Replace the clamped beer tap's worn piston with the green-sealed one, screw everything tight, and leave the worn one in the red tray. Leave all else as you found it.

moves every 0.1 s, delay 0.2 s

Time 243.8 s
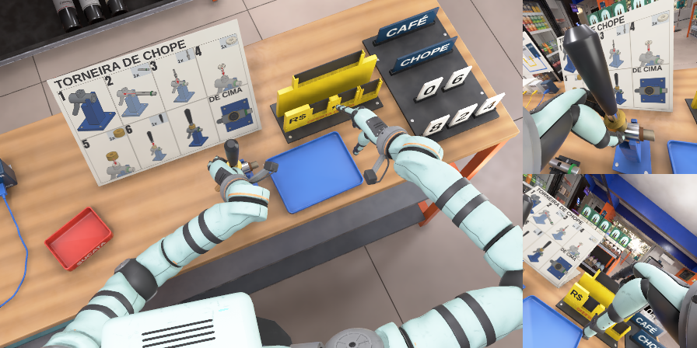C570 R543782375467591524464464586060t513490603i513589604m506537563e604740283 L482805361522589540588500453031t511484604i518439605m504441604e436800297

L496499501501533500500t502501500i500496500m500497500e442488525
L496499502500544499500t501502500m500496500e426475529
L496499501499552499500i500499500
L497498500499557499500
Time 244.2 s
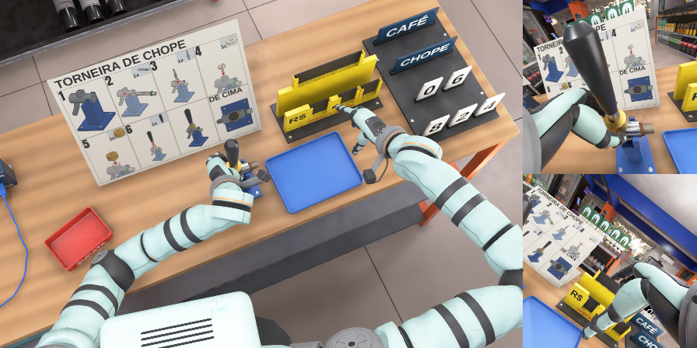C570 R543782375467591524464464586060t513490603i513589604m506537563e604740283 L482806362537589528560501420037t514486605i518435605m503439604e414795306

L498497500499558499500
L499497501499558499500m500498501
L499496503499558498500t499501500i500499500
L500495504500557497500
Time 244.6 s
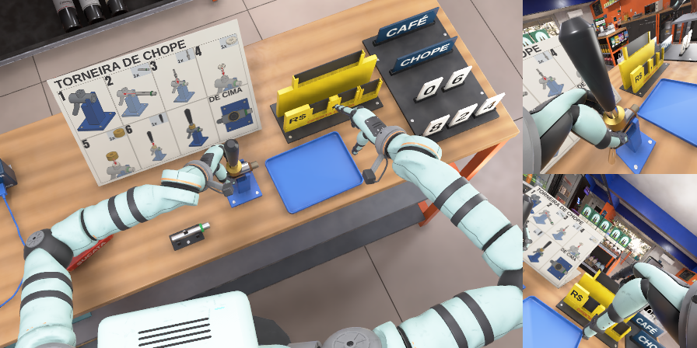C570 R543782375467591524464464586060t513490603i513589604m506537563e605740283 L482807361541590484468499405039t514487605i518434605m503436604e392781310

L501495504500556497500
L502495502499554498500
L503496500499550498500i499500500m500499500
L502497499500542498500t500499500m500504501
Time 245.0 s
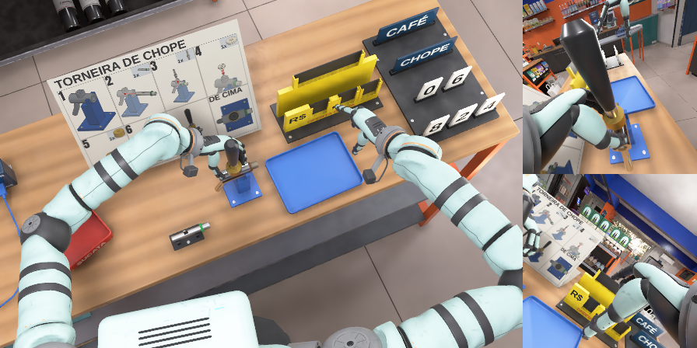C570 R543782375467591524464464586060t513490603i513589604m506537563e605740283 L482806362522589459412499452041t513488605i518433605m503435605e401773317

L501498498501529499500m500509501
L500499497501514501500t500496500i500502501m500499501
L498499497500498501500t500492499i500505500m500499500
L496500497500481501500t501487498i500508499m501499499
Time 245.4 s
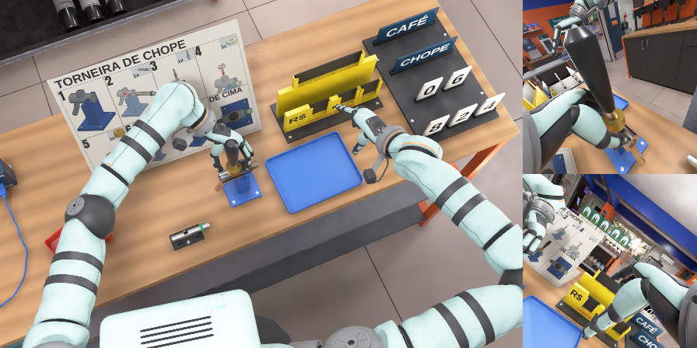C570 R543783375467591524464464586060t513490603i513589604m506537563e605740283 L482805363504589454400501494037t513487605i517434605m503439605e420766321

L494500497500466501500t501488498i500507499
L494500497500455501500t501489498i500509499m500505500
L495499497500447501500i500510498m500506499e446513482
L496499495500444500500i499511498e457507483
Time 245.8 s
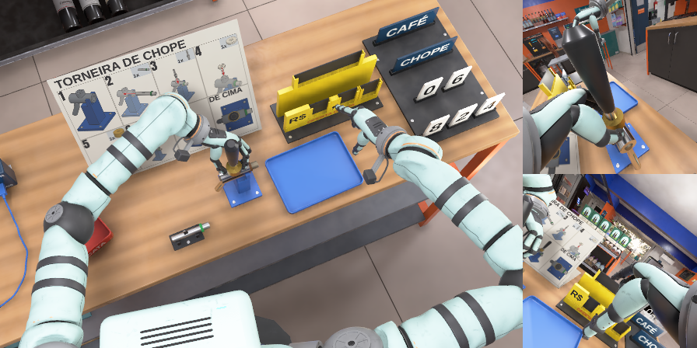C570 R543782375467591524464464586060t513490603i513589604m506537563e605740283 L482806362522589460413499451028t513478604i518436605m504438604e401772317

L497499494501445499500m500504499e474507487
L498499494501446499500t500491498m500502500e494514491
L498499494501444498500
L499498495502442498500
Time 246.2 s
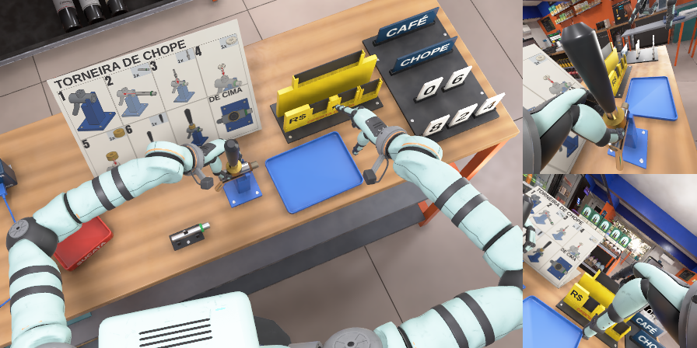C570 R543782375467591524464464586060t513490603i513589604m506537563e605740283 L482806362543589488476499403027t514479604i518437605m503441605e390776312

L500498496502442499500
L501497497502444500500e571540486
L502497498502448500500t500488497i499507499e584545470
L501498498502456501500t501492499i500503500
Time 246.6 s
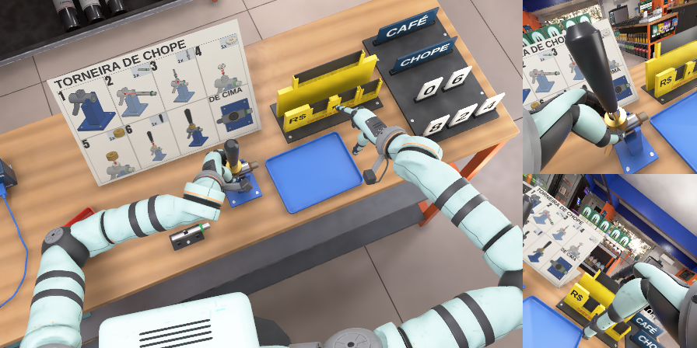C570 R543782375467591524464464586060t513490603i513589604m506537563e605740283 L482805361538589526557499418028t512482604i518440605m503442605e411790309

L500498498502468501500t502497500i500499500
L499499499502481501500t503500500i500498500m500499500
L498499499502491500500t503501500i500498500m500498500
Lt502501500i500497500m500497500
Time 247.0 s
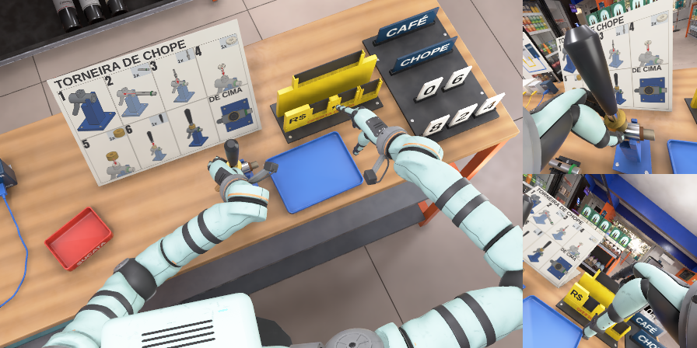C570 R543782375467591524464464586060t513490603i513589604m506537563e604740283 L482805361521589540589500454030t511483604i518439605m503442605e437799297

L498498500501499500500t502501500i500496500m500497500
Lt502502500m500496500
Lt502502500
Rt500504501i500496501 Lt502503500i500498500m500495500
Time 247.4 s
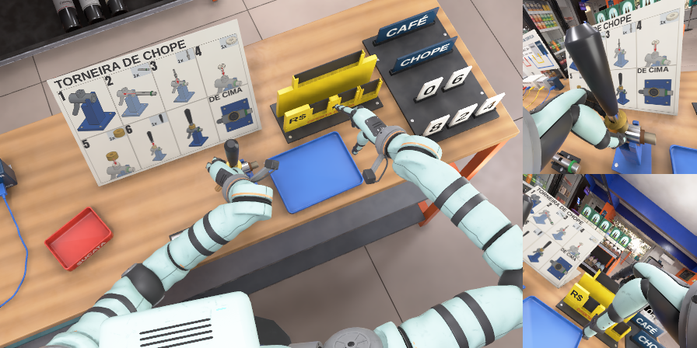C570 R543782375467591524464464586060t513490603i513589604m506537563e604740283 L482805361520589542590500456037t512486604i518435605m503438605e438800296

R498499499t500510501i500491501 L499498499t501503500i500498500
R498500499t500512501i500488501 L499496498t500502500
R499500498t500513500i500486500 L498494498500502500500m500498500
R499501498t500512500i500487500 L497490497500506500500t499500500i500499500
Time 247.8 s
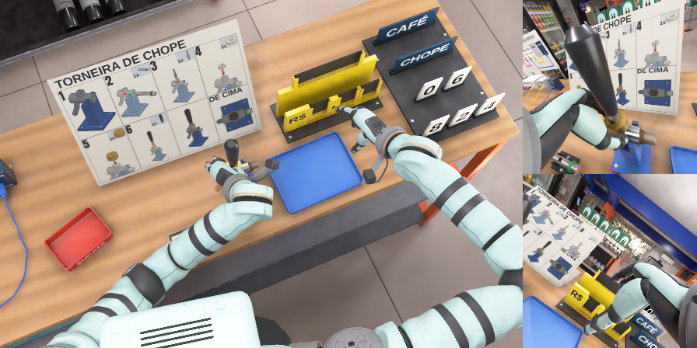C570 R543783375467591524464464586045t513500605i513578605m506537563e604741283 L482805361520589542590500456043t513489604i518433605m503433605e439800296

R499501499t500512500i500487500 L496483496500513500500e480496512
R498502499t500509500 L495477497500520500500e468491521
R498502499i500496500m500500499 L494471498500525500500e466488521
R496502499t500499500m500499500 L495468500500527500500
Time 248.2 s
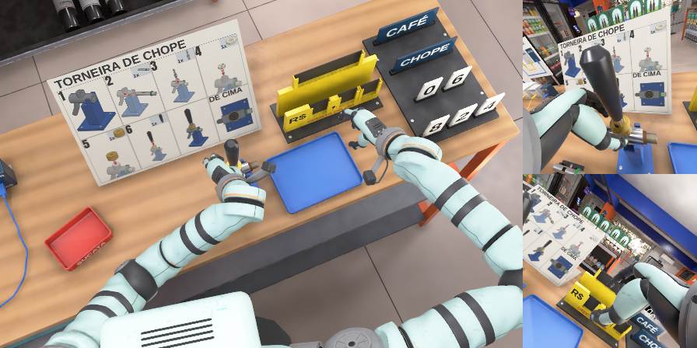C570 R543784375467591524464464586025t513512605i513564605m506537563e605741283 L481797360529589536577501436044t513489604i518433605m503432605e431798300

R491503498t500502500i500497500 L497468501499526500500e468476524
R483505497t500503500 L500470502499524501500e471471524
R471507497499500500500t500505500 L502473503499521502500e476468522
R462509496499500501500t500501500 L503477502498517502500e482470518
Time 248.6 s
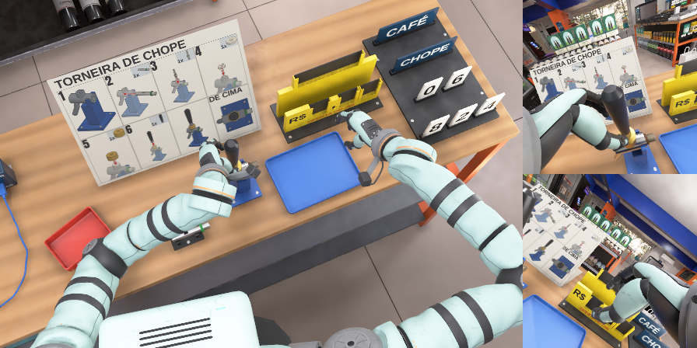C570 R539786375467591524464464586022t513514605i513562605m506536563e604743285 L480786361538589524552501414044t513489604i518432605m503432605e417789310

R458509496t500505499i500495499m500500499 L502484501498512502500e491480512
R457509496500499501500t499500500i499500500m500501500 L501489501499507501500t500495500i500504500m500504500
R458510495t500504499i500497499m500500499 Lt500490500i500510500m500510500
R462511494t500500501i500502500m500500501 Lt500488500i500512500m500511500
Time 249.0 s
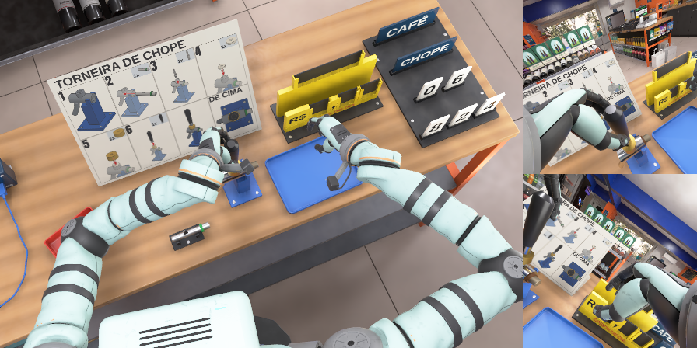C570 R522791374466591523464465586017t513518604i513559605m506536562e599753293 L482779362539591515535501406043t512489604i518433605m503433605e413780315

R469513492499500501500t500501500 Lt500492500i500508500
R476514491 Lt500496499i500502499m500501500
R481515490 Lt501493498i500504499m500500499
R484515489 Lt501490497i500506498m500501499
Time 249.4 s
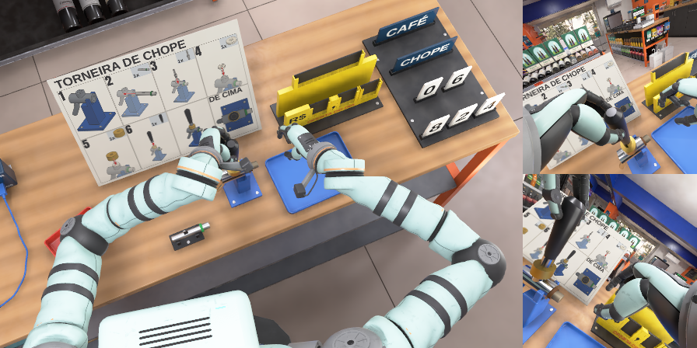C570 R508797371465591522464466587017t513518604i513560605m506536563e593764299 L482779362539591515534500406024t513479605i518442605m503443605e413780315

R485514490 Lt501492498
R487513491 Lt501492498i500508498m500502500
R490509493 L499497498500501500500
R494505495 L499495499500502500500
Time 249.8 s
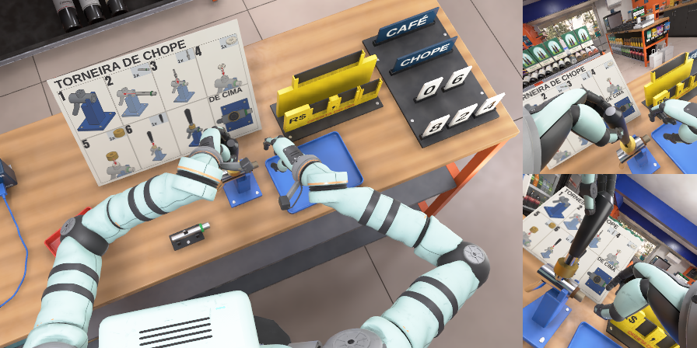C570 R502804367465591522464465587017t513518604i513561605m506536563e589772299 L482779362539591515534500406021t512477604i518442605m503444604e413780315

L499493499500503500500
L498493499500503500500
L498492499500503500500
L499491498501503500500
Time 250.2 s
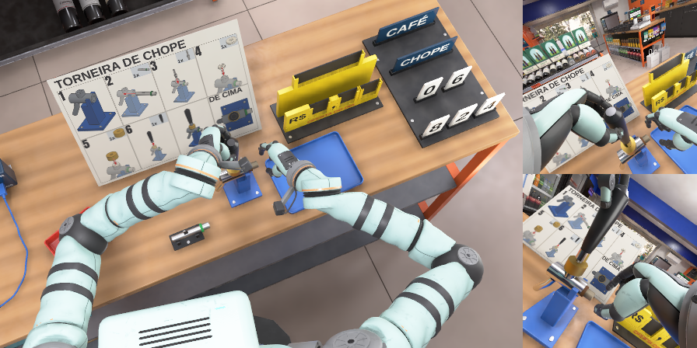C570 R501806366465591522464465587017t513518604i513561605m506536563e589774299 L482777362539591513531500405021t512477604i518442605m503444604e412779316

L499492498501503500500
hold
L498496498t503491498i499509498m500502500
hold
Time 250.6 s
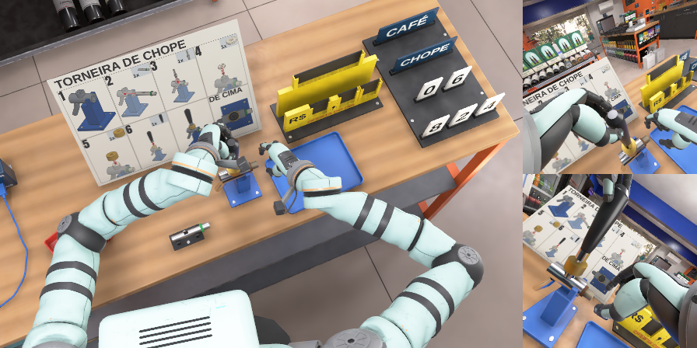C570 R501806366465591522464465587017t513518604i513561605m506536563e589774299 L482776362540591512527501404022t512478604i518442605m503444604e412778316

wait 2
R502497500t500499500i500501500 L500498498
R506495502 L501499498
R513491504 L502500498
R520487507t500496500i500504500 L502500498t502493499i500506499
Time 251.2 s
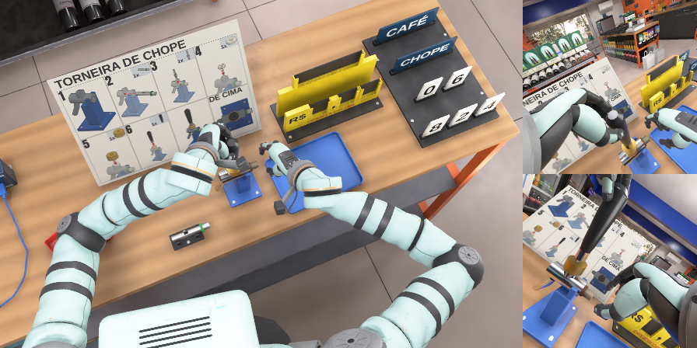C570 R502806367465591522464466587018t513518604i513561605m506536563e590773299 L482776362540591512527501404022t512478604i518442605m503445604e412778316

R525482510t500490500i500509500 L501500499t500497500i500502500m501500500
R529478511t500486500i500514500 L499500499500501500500t499500500i500499500m500499500
R531475512501500499500 L498500499500505499500t500501500i500499500m500498500
R532474511 L497502500500511498500t500502500i500498500m499498500
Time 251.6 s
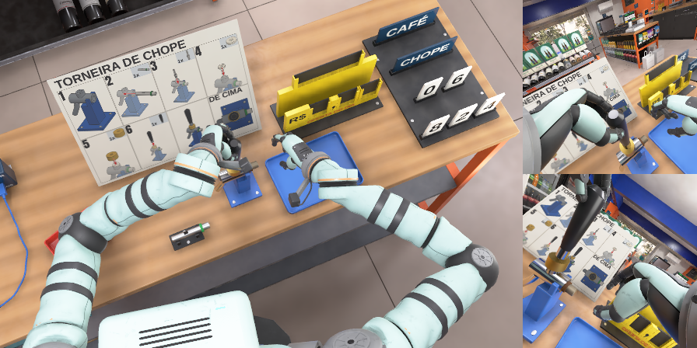C570 R512800371465591522464465587026t513512604i513567605m506536563e595762296 L483776362540591512527501404023t512479604i518442606m504445604e412779316

R535475507501501499500i500502500 L495506501499520498500t500503500i500498500m500497500
R536477502 L495509501499527497500t500506500i500494500m500493501
R536480499501501499500 L495511502500531497500t500511500i500489500m500488501
R534482497 L495512503500534497500t501512500i500489500m500487501
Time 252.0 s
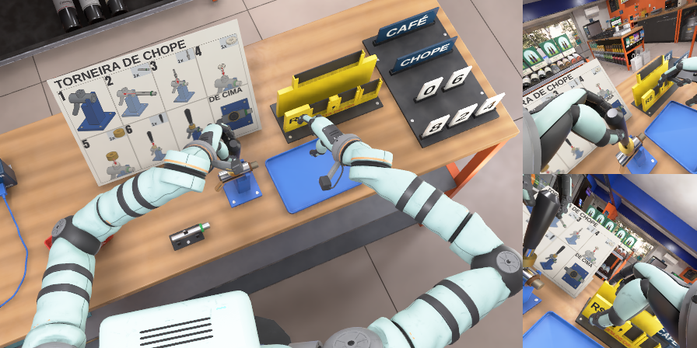C570 R527790375466591523464465586040t513503604i513576605m506536563e601748290 L482779362543590501504499400028t512481604i518439606m503442605e405781314

R526486496 L497513503499535497500m500490500
R517491497 L499514503499534498500e504504498
R508495499 L500514503500534498500t500502500
L502515503500535499500
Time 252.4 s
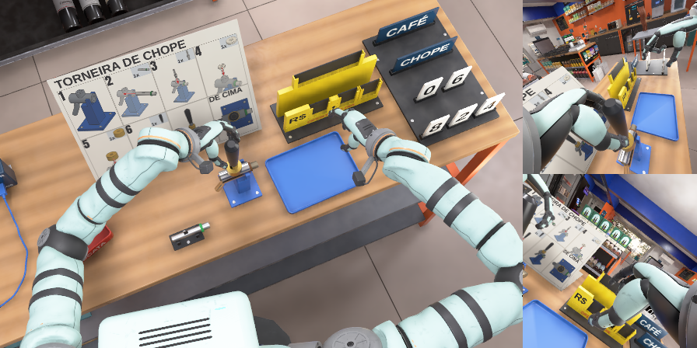C570 R540783374467591524464464586040t513503604i513576605m506536563e604740283 L481785363541589479455499411052t513493604i518428606m503429606e402783312

L502515502500534500500
L503515501500532500500
L503517499501529500500
L503518496501525500500t500497500i500502500m500503500
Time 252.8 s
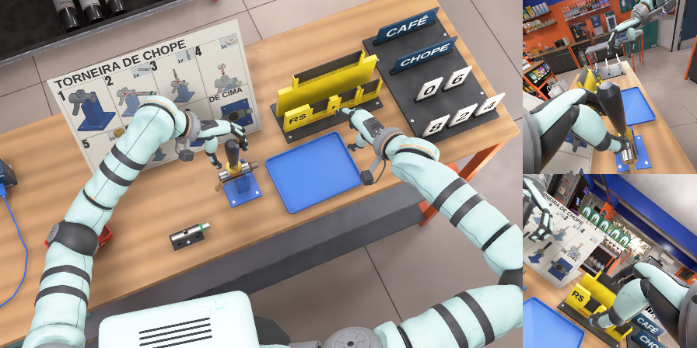C570 R542783375467591524464464586040t513503604i513576605m506536563e604740283 L482792364526588460417499445054t513494604i518428606m503427605e411779316

L502516495501517500500i500501500m500501500
L500514495500509500500t500493500i500503500m500502500
R498498498 L499510496500504500500t500498500i500503500m500502500
L499505498t500496500i500502500
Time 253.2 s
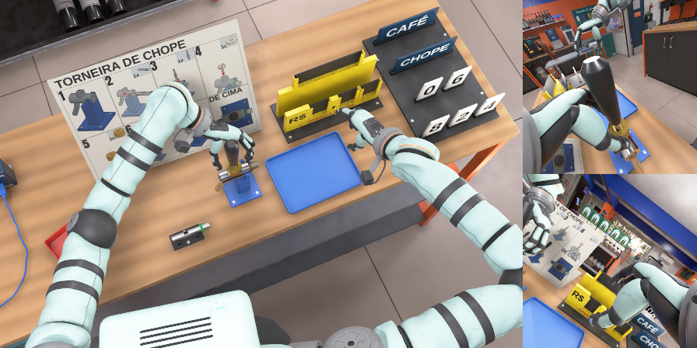C570 R542783375467591524464464586040t513503604i513576605m506536563e605740283 L483801363512588454403500474050t513492604i518429606m503429605e418776317

Lt500501500i500501500
L499499498
hold
hold
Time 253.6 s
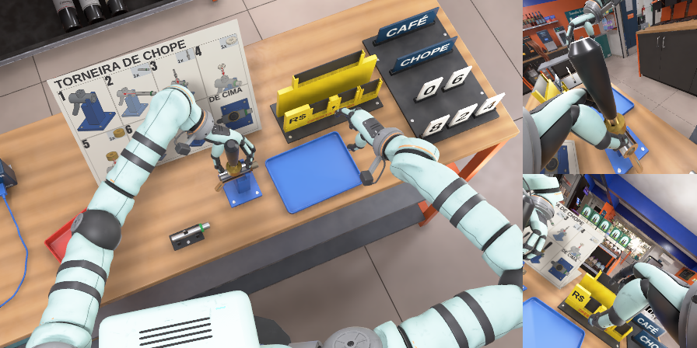C570 R542783374467591524464464586040t513503604i513576605m506536563e605740283 L483803362511588454403500476045t513489605i518431606m503431605e419777317

L499498499501499500500t500497500i500503500m500503500
L498499500t500492500i500508500m500509500
Lt500488500i500512500m500512500
L499498499500499500500t500489500i500512500m500512500
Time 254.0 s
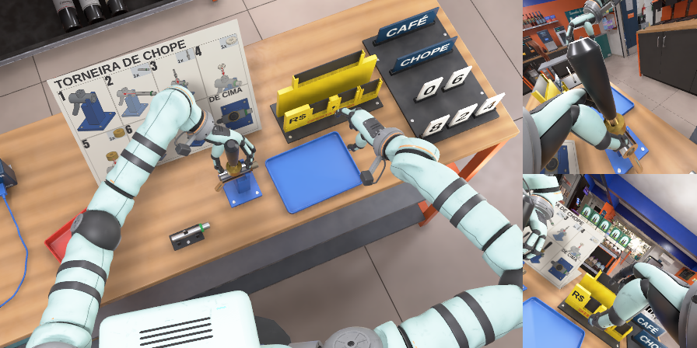C570 R542783374467591524464464586040t513503604i513576605m506536563e605740283 L483803362511588455403500476044t513489605i518432606m503432605e418777317

L499498498500493500500t500497499i500503499m500501499
L498498498500486500500t501493498i500504498m500500498
L496499498500474500500t502487497i499506498m500501498e480525486
L496499497500463500500t502487497i499507498m500503499e475531479
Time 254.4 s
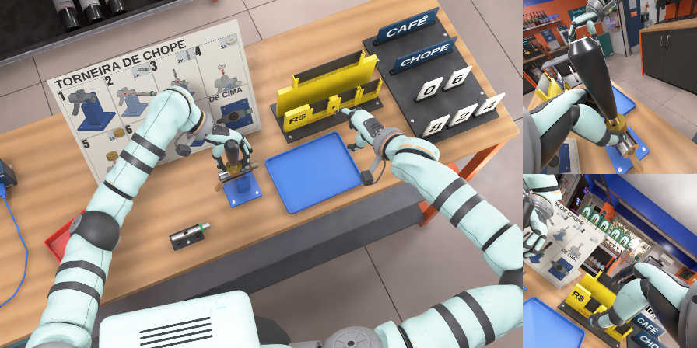C570 R542783374467591524464464586040t513503604i513576605m506536563e605740283 L483803363514588456405500468030t512483605i518440606m503440605e415780315

L497498496501455500500t503487497i499508498m500504499e475531476
L498499496501451500500i499509498e482528476
L498499495500449499500e494525478
L499499495500449499500e509523481
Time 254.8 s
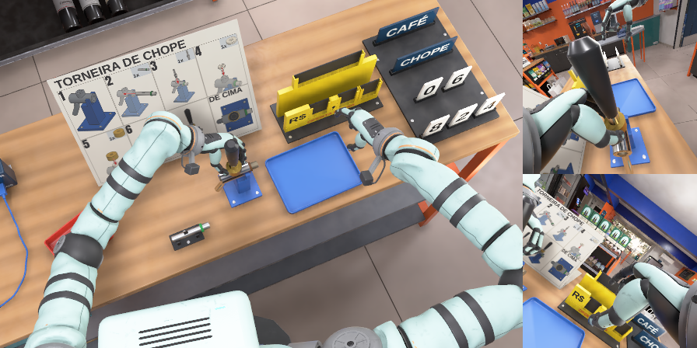C570 R542783374467591524464464586040t513503604i513576605m506536563e605740283 L483803362536589472439499421028t512481604i518440605m503441604e405793306

L500499495500449500500e517514490
L500499495500448500500e521502501
L501499495500448500500e528493509
L502498496500448501500e547498502
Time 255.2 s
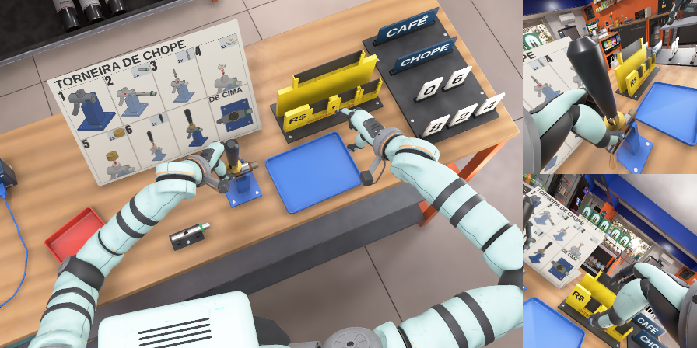C570 R542783374467591524464464586040t513503604i513576605m506536563e605740283 L482803362546588505512499401028t512481604i517440605m503441604e410799301

L502498497500453501500e562504490
L502498497500458501500t502490499i500507499m501502500e559501487
L502498497500469502500t501497500i500502500m500501500e545495492
L501499498500482502500t500501500i500499500m500499500
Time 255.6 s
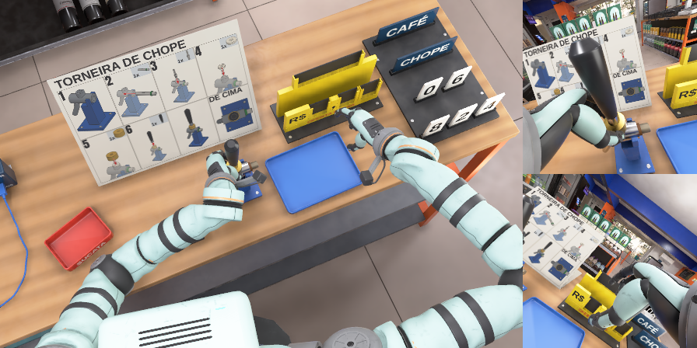C570 R542783374467591524464464586040t513503604i513576605m506536563e604740283 L483803362532588535576499435028t512482604i517440605m503441604e432800298

L499499499499497501500i500499500m500499500
L499499500499511501500t500502500i500498500m500498500e478494515
L498499500500525501500t500502500i500498500m500497500
L496499501500537501500t500504500i500497500m500496500
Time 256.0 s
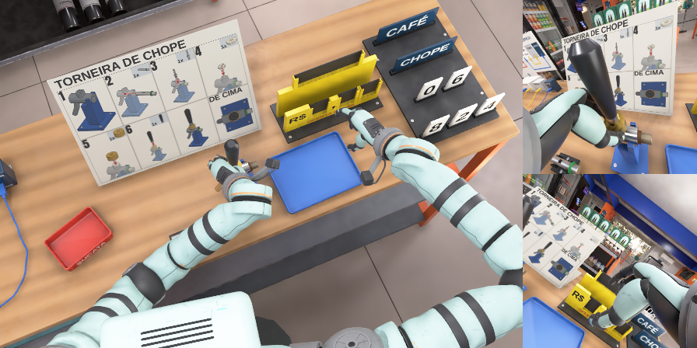C570 R542783374467591524464464586040t513503604i513576605m506536563e604740283 L483803362524588540587499450031t512483604i517438605m503439605e434798299

L496499501499546500500
L497499501499551500500t501502500i500498500
L497498502499553500500t501501500i500498500m500498500
L498498502498554500500
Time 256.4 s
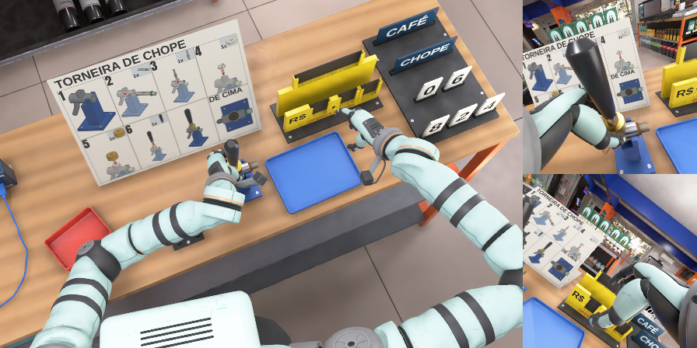C570 R542783374467591524464464586040t513503604i513576605m506536563e604740283 L483803362541589522545500411038t512487604i517436605m503436605e405789309

L499497502499554500500
L499496503500553499500
L499497505499552498500
L500497505499551498500
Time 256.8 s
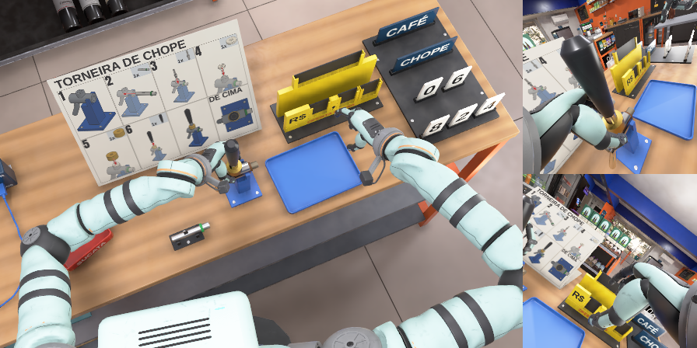C570 R542783374467591524464464586040t513503604i513576605m506536563e605740283 L483804362540589480458499409040t512487604i517434605m503434605e392778312

L502496503500547498500
L502496500500542498500t500497501i500503500m501502501
L501497499500531499500t500492501i500509500m501508501
L501498498500519499500t500494500i500507500m500506500
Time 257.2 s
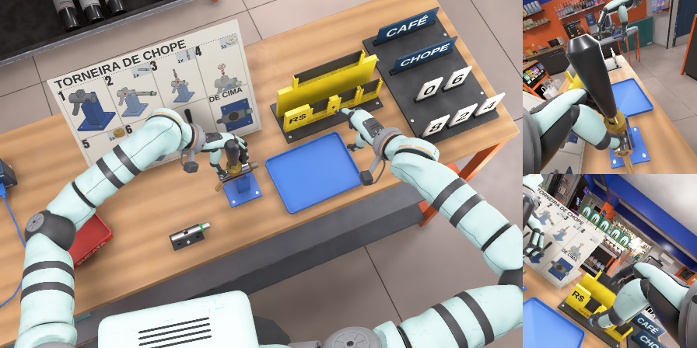C570 R542783374467591524464464586040t513503604i513576605m506536563e605740283 L483803363522589459413499451040t512487604i517434605m503434605e405772318

L499498498500503500500t500494499i500504499m500502499
L497498499500488500500t501490498i500505499m500501499
L496498498500474500500t502485496i500507498m500503499
L496498498500463501500t502486497i500508498e463512487
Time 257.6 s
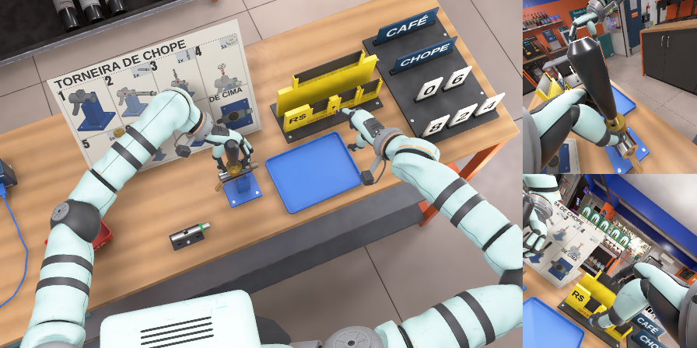C570 R542783374467591524464464586040t513503604i513576605m506536563e605740283 L483803362515588455405500469031t512483605i517440605m503439605e407771319

L496499497501455501500t501486497i500509498m500504499e463509486
L498499496501451500500i500510498e470505488
L499499495500449499500e484507491
L499499495500449499500i499510498e502513494
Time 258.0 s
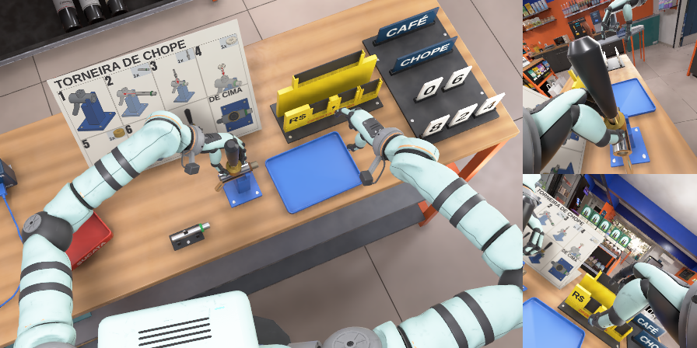C570 R542783374467591524464464586040t513503604i513576605m506536563e605740283 L482803362535589471438499421028t513481604i518439605m503440605e392775313

L499499496500448500500e519518498
L500498496501447500500
L501498496501447500500
L502498497501448501500e568535487
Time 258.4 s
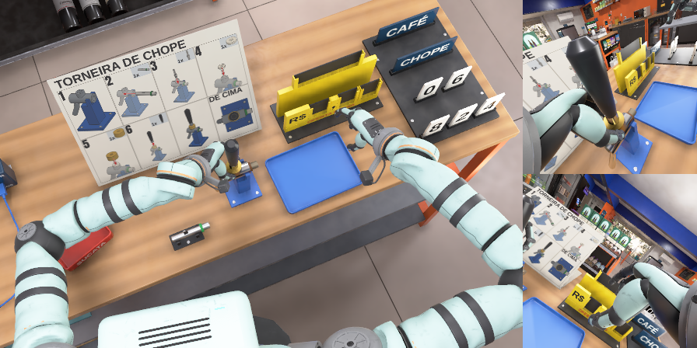C570 R542783374467591524464464586040t513503604i513576605m506536563e605740283 L483803362546588504511499401028t512480604i518439605m503440605e398782312

L502498497501452502500e579541474
L501499497500457502500t502490498i500507499e579532467
L501500497500469502500t501496500i500502500m500501500
L500500497500480502500t501500500i500499500m500499500
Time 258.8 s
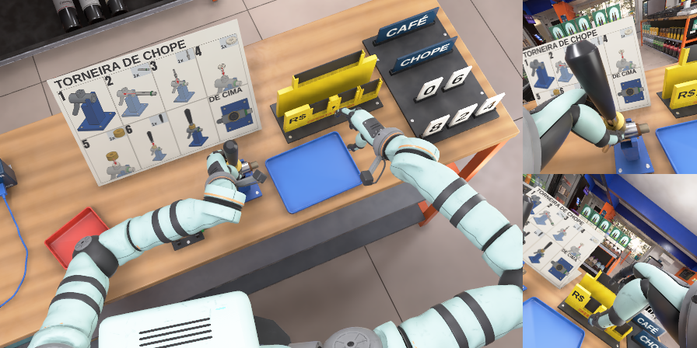C570 R542783374467591524464464586040t513503604i513576605m506536563e604740283 L483803362532588535576499435028t511481604i518440605m503440605e428797303

L499500498500490501500t501501500i500498500m500498500
Lt501502500i500498500m500498500
Lt500502500i500498500m500497500
Lt500505500i500496500m500496500
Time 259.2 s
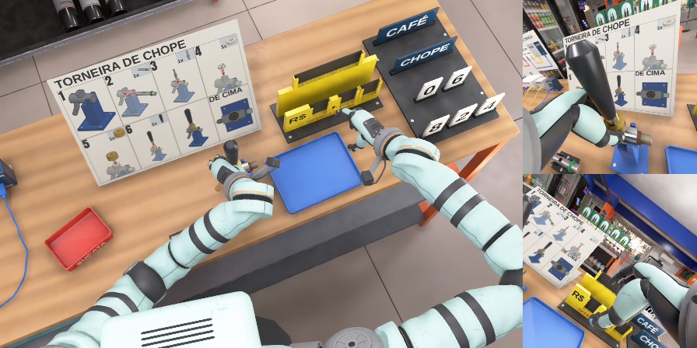C570 R542783374467591524464464586040t513503604i513576605m506536563e604740283 L483803362521588542590499456032t511483605i518438606m503439605e439799297

Lt501504500
hold
hold
Rt500506500i500493500 L499498498t500502500i500498500m500498501
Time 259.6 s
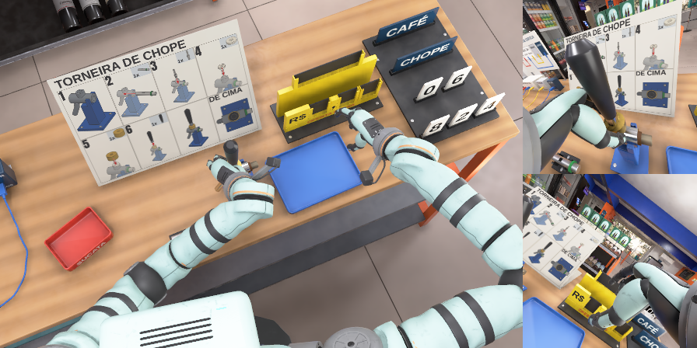C570 R542783374467591524464464586040t513503604i513576605m506536563e604740283 L483803362521588542590500456040t512487605i518435606m503435605e439799297

R498499499t500512500i500487500 L499497498
R498501499t500513500i500487500 L498495498500501500500t500501500m500498500
R499502499t500510500i500495500 L497491498500504501500
R499501498t500502500i500495500 L496485497500511500500e485497510
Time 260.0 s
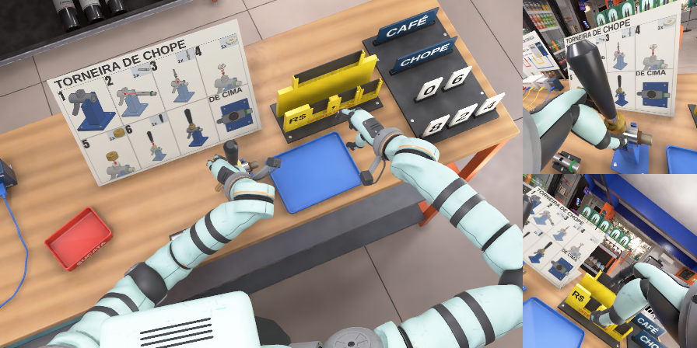C570 R542783374467591524464464586026t513512604i513565605m506536563e604740283 L483802361521588542589500455043t512489605i518433606m503433606e440799296

R499501498t500501500 L495479496500518500500e471492519
R498501499t500499500i500499500 L494473497500524500500e460483528
R497502499t500504500i500497500m500500499 L494469499499527500500e458476530
R493503498t500501500i500499500 L496468501499526500500
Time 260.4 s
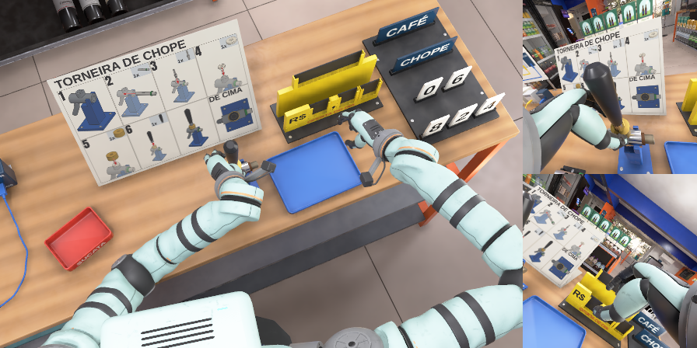C570 R542785374467591524464464586020t513516604i513561605m506536563e604741283 L482794360530588536576501434044t512489605i518433606m503432605e428796304

R487504498t500502500i500498500 L499469502499525501500
R477507498t500506499i500494499m500500498 L502472503499522502500e477469520
R467508497t500501500i500501500m499500500 L503475503498518502500e480467519
R459509497499499501500m500500501 L502481502498513502500e488476513
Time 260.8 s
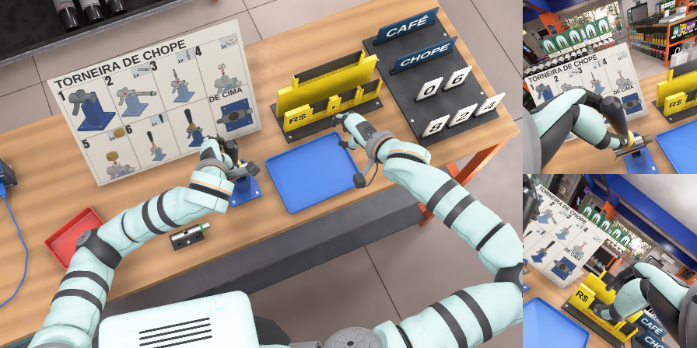C570 R536787374467591524464464586016t513518604i513559605m506536562e603744286 L482782361539590522547501412044t512489605i518433606m503432605e416784313

R457509497 L501487501499508501500t500497500i500503500m500503500
R458509496 L500493500500504500500t500491500i500509500m500508500
R461510495t500499500 Lt500488500i500512500m500512500
R469512493500500501500 Lt500489500i500511500m500511500
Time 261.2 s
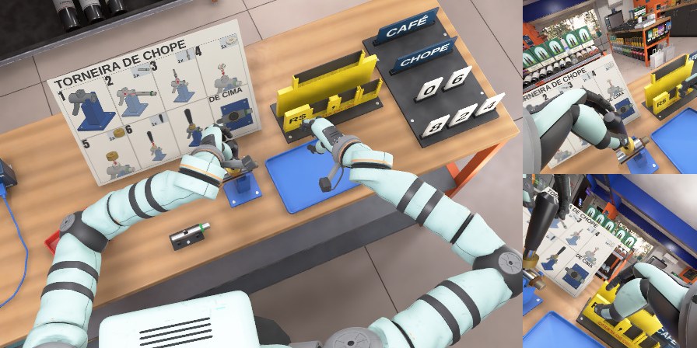C570 R518792373466591523464465586017t513519604i513561605m506536563e598755295 L483777362539591515534500406038t512486605i518435606m503435605e413777317

R476514491 Lt501496499i500503499m500501500
R480515490 Lt501492498i500505498m500501499
R483515490499500500500 Lt501489497i499506498m501502499
R485514490 Lt501491498i499505499
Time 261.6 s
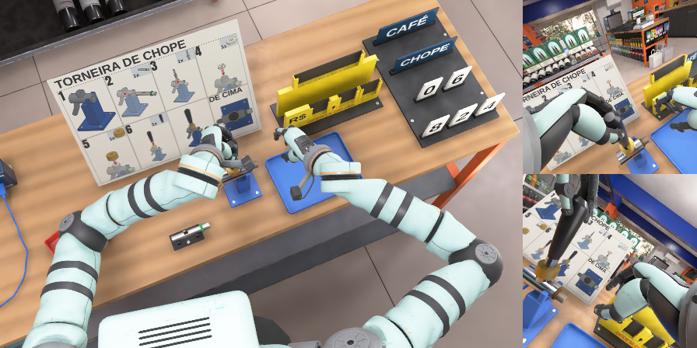C570 R507799370465591522464465586017t512518604i513561605m506536563e592766299 L483777362539591515534500406024t513479605i518443605m503442605e413777317

R486514490e493513502 Lt501494498
R489510492 L499497499500501500500t501494499i500505499m500503499
R493505495 L499496499500502500500
R497502497 L499494499500502500500
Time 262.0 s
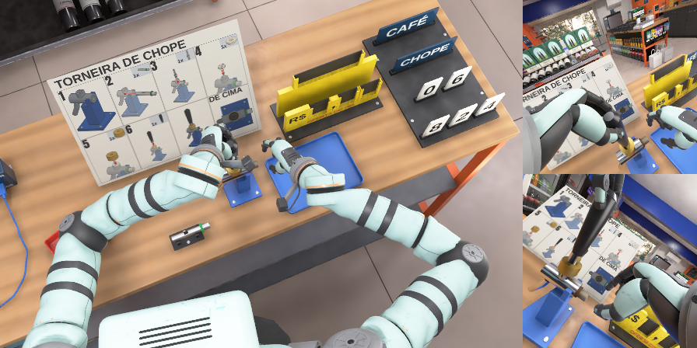C570 R501805367465591522464466587017t512518604i513561605m506536563e589771300 L483777362539591514534500406023t513478604i518443605m504442605e413777317

L499492498500503500500
L499492498500504500500
L499492499500503500500
L498493499500502500500
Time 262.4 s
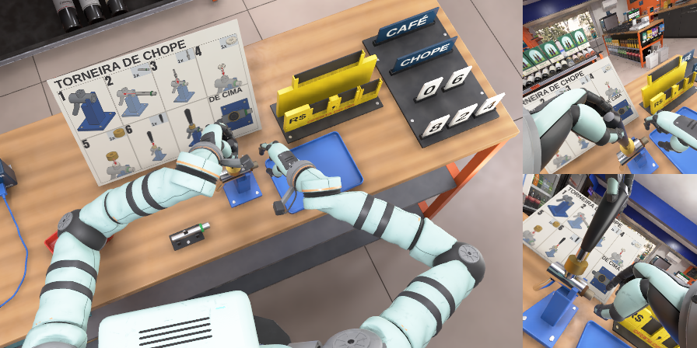C570 R501806366465591522464466587017t512518604i513561605m506536563e589772300 L483774362540591512529500404023t513478605i518444605m503442605e412776317

L498494499500502500500
Lt501492498
Lt501491498i500505499
Lt501490497i500506498m500503499
